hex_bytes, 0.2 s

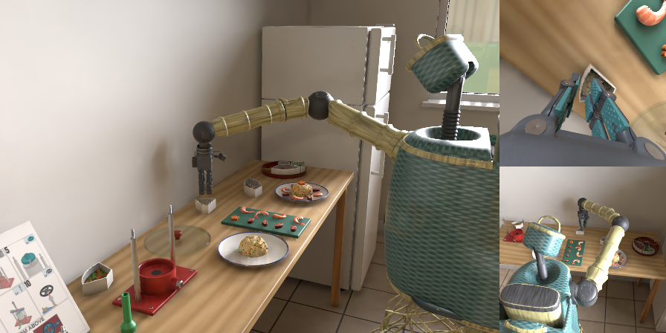R -176 635 1704, 0 100 1, 6 1 -100, 21. Base. Camera 717, 0 30 95, 100 0 0

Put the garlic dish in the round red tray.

7FE7F3843800800800CFF800800800
